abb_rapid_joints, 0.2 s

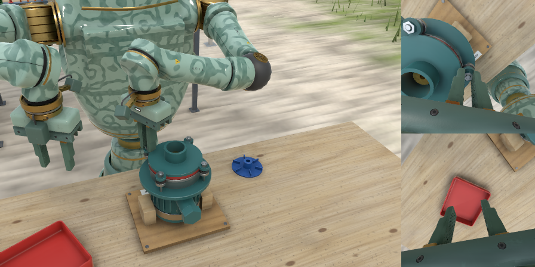R joints 117 53 -102 110 -113 108 -127, 456 -253 243, -1 0 -100, 53 85 -1, 42. L joints 85 2 -74 97 129 -136 -100, 405 -53 198, 1 0 -100, -88 -48 -1, 12. Torso joints 310. Base. Camera 1072 -221 720, -74 34 -58, 39 92 4
T_ROB_R: MoveAbsJ [117.1,53.1,-102.4,110.2,-113.0,108.4,-127.3], vmax, fine, tool0;
T_ROB_R: g_MoveTo 41.9;
T_ROB_L: MoveAbsJ [85.5,2.1,-73.7,96.5,128.6,-135.5,-99.8], vmax, fine, tool0;
T_ROB_L: g_MoveTo 12.0;
Set_torso [310.4];
Set_base [0.0,0.0,0.0];

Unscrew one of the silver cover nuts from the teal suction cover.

T_ROB_R: MoveAbsJ [117.1,53.0,-102.4,110.1,-113.0,108.4,-127.3], vmax, fine, tool0;
T_ROB_L: MoveAbsJ [85.2,2.1,-73.8,96.4,128.2,-135.5,-99.8], vmax, fine, tool0;
T_ROB_L: g_MoveTo 0.2;
Set_base [0.1,0.0,0.0];
